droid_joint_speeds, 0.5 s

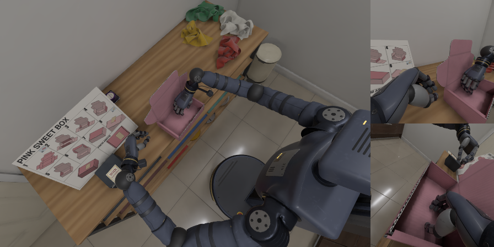R joints 61 10 -43 64 73 -85 -50, 608 -5 877, 1 0 -100, 4 100 0, 36, tips 14 22 124, 21 72 125, 4 73 125, -12 75 122, -27 77 110. L joints 42 48 -22 85 100 -58 0, 621 250 991, 5 -72 -70, -91 25 -32, 4, tips 15 -37 124, 21 -56 125, 4 -56 125, -12 -57 122, -27 -59 109. Torso joints 630. Base. Camera 310 287 1749, 26 -25 -93, -76 -65 -4

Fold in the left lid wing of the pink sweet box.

[0.00, 0.00, 0.00, 0.00, 0.00, 0.00, 0.00, 0.61, 0.000, 0.000, 0.000, 0.000, 0.000, 0.000, 0.000, 0.000, 0.000, 0.000, 0.000, 0.000, 0.000, 0.000, 0.000, -0.17, 0.08, 0.01, 0.19, -0.26, 0.46, 0.81, 0.96, 0.000, 0.000, 0.000, 0.000, 0.000, 0.000, 0.000, 0.000, 0.000, 0.000, 0.000, 0.000, 0.000, 0.000, 0.000, 0.000, 0.000, 0.000, 0.000]
